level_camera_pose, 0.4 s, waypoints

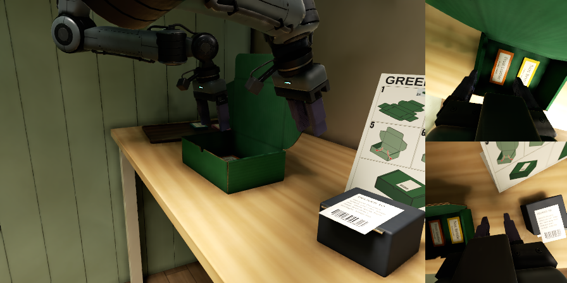R 195 148 630, 36 91 20, 49 0 -87, 34. L 4 200 889, 14 99 10, 57 0 -82, 81. Base. Camera 322, 0 28 96, 100 0 0
R549537408536591520549500413034 L501550472514599510557500418081 B500500500

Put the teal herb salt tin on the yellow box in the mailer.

L483551503508598515587500450081
